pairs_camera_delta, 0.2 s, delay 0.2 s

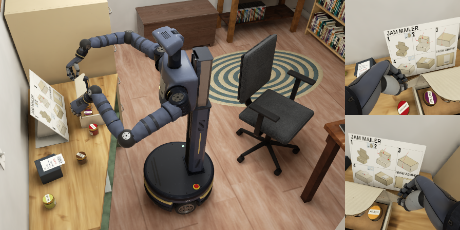R -616 -230 2120, 13 95 28, -99 15 -6, 2, tips 15 37 124, 21 53 126, 4 55 126, -12 57 122, -28 54 109. L -534 -37 1919, -14 31 94, 91 -34 25, 1, tips 15 -37 125, 21 -52 126, 3 -53 126, -13 -54 123, -28 -53 110. Base. Camera 1513, 1 -72 -69

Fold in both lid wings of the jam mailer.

R: position x=+25 y=+4 z=-3 rotation rx=-1.9 ry=+22.2 rz=+13.3 grip=-2 thumb thumb_x=+2 thumb_y=+17 thumb_z=-6 index index_x=-1 index_y=-9 index_z=-4 middle middle_x=+1 middle_y=-5 middle_z=-2 ring ring_x=+0 ring_y=-5 ring_z=+0 little little_x=+0 little_y=-3 little_z=+0 | L: position x=+19 y=-14 z=+16 rotation rx=+4.5 ry=-13.4 rz=-18.4 grip=-1 thumb thumb_x=+3 thumb_y=-23 thumb_z=-10 index index_x=-1 index_y=+11 index_z=-5 middle middle_x=+1 middle_y=+5 middle_z=-3 ring ring_x=+1 ring_y=+5 ring_z=-2 little little_x=+0 little_y=+5 little_z=+0 | base forward=+0 left=+0 turn_left=+0.0
